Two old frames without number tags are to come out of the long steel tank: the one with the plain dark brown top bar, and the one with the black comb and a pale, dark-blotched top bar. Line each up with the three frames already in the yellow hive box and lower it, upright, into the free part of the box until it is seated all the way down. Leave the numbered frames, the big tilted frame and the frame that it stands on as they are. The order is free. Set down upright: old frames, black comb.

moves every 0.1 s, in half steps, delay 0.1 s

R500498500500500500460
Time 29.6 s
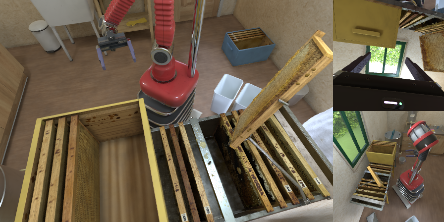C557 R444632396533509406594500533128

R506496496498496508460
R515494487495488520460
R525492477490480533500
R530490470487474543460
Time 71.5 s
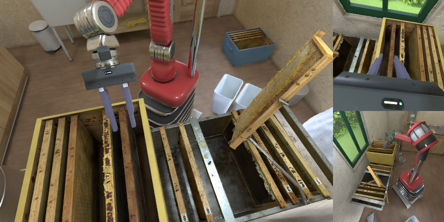C557 R467612306514577438402500478042

hold
hold
hold
hold
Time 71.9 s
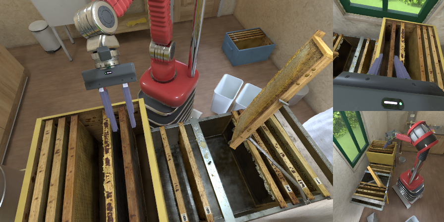C557 R467612306514577438402500478042

done
